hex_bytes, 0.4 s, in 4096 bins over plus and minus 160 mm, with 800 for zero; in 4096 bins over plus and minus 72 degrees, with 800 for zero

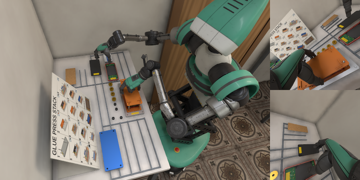R -148 829 890, 1 100 0, -90 1 43, 71, tips 15 4 125, 24 90 125, 7 90 125, -10 40 66, -22 39 60. L 29 862 679, -1 100 -1, 97 1 25, 83, tips 15 2 125, 24 -95 126, 7 -95 125, -10 -42 56, -22 -42 51. Base. Camera 948, 5 78 62, 100 -6 0

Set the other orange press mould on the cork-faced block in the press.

8008008008008008004218008008008008008008008008008008008008008008007FE80787E80080080049E800800800800800800800800800800800800800800800800800800
